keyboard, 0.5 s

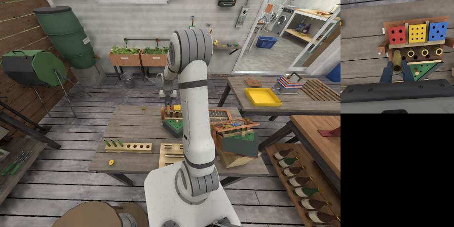R -14 594 585, 0 100 0, 100 0 -3, 21. Base. Head -17 50. Camera 789, 0 76 65, 100 0 0

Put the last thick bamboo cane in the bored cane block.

> f22 x6
